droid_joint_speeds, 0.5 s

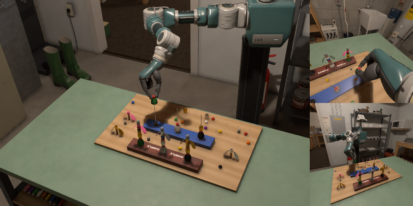R joints 90 88 -80 110 -125 74 -81, 532 -460 188, 41 19 -89, 42 -91 0, 0, tips 15 35 124, 16 56 125, 6 45 63, -10 43 56, -22 41 51. Torso joints 622. Base. Camera 1659 -247 1054, -77 -14 -62, -13 99 -6

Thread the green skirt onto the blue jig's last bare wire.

[-0.18, 0.02, -0.11, 0.02, -0.16, -0.21, 0.17, 0.99, 0.000, 0.000, 0.000, 0.000, 0.000, 0.000, 0.000, 0.000, 0.000, 0.000, 0.000, 0.000, 0.000, 0.000, 0.000, 0.000, 0.000, 0.000, 0.000]
